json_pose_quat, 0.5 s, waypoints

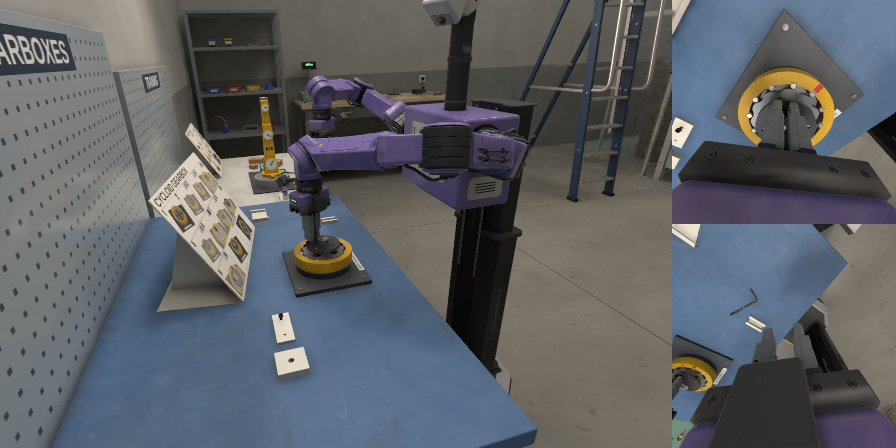R 380 -260 202, 0 0 -100, -71 -71 0, 26. L 519 117 93, 0 0 -100, -89 -47 0, 8. Base. Camera 702 979 514, -25 -88 -41, -96 29 -3
{"right": {"position": [0.380, -0.260, 0.202], "rotation": [0.001, 0.924, -0.381, 0.000], "gripper": 0.026}, "left": {"position": [0.519, 0.117, 0.093], "rotation": [0.000, -0.856, 0.517, -0.002], "gripper": 0.008}, "base": [0.000, 0.000, 0.000]}

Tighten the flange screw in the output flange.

{"left": {"position": [0.519, 0.117, 0.096], "rotation": [0.000, -0.856, 0.516, -0.001], "gripper": 0.023}}
